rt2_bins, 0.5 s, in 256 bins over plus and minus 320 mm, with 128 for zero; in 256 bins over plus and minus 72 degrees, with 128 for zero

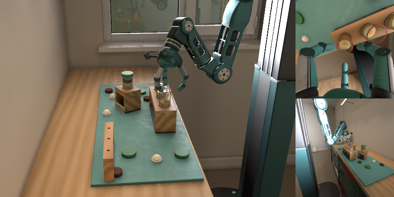R 373 91 200, 0 0 -100, -80 -61 0, 70, tips 0 -41 149, 38 22 149, -38 22 150. Base. Camera 599 1333 703, -10 -91 -40, -99 11 0

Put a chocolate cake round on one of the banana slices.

0 132 126 131 128 128 128 26 128 117 128 137 133 128 119 133 128 128 128 128
